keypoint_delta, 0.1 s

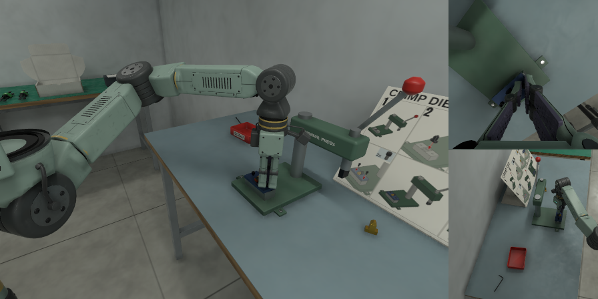R 108 350 493, 1 100 0, -20 1 -98, 5. Base. Camera 416, 0 47 88, 100 1 0

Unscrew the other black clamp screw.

R500500500488500494509500504 B500500500
